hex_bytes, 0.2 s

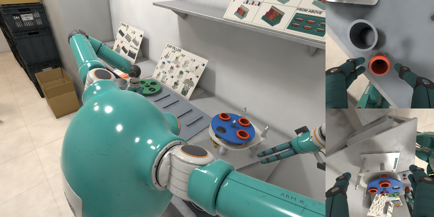R 431 496 405, -17 90 40, -93 -1 -37, 126, tips 0 -75 146, 12 74 147, -12 74 147. L -136 689 889, 0 100 -1, 100 0 7, 66, tips 0 42 145, 12 -41 146, -12 -41 146. Base. Camera 748, 3 62 79, 100 -4 0

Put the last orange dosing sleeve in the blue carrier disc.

800800800800800800000800800800800800800800800800800800800800800800A4680076280080089E80080089E800800800800
